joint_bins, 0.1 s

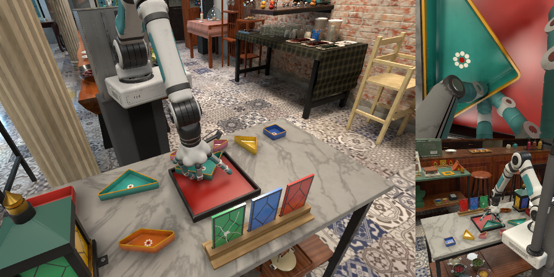R joints 7 37 112 12 37 40, 527 -23 29, -7 13 -99, 54 -83 -15, 1, tips 0 -8 144, 100 -32 140, 5 7 147, -6 7 147, -100 -32 140. Torso joints 658. Camera 1005 -320 540, -68 49 -55, 60 80 -4

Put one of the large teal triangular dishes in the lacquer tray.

128 127 129 128 128 128 0 128 113 140 128 128 128 138 142 141 118 141 140 128 128 128 128
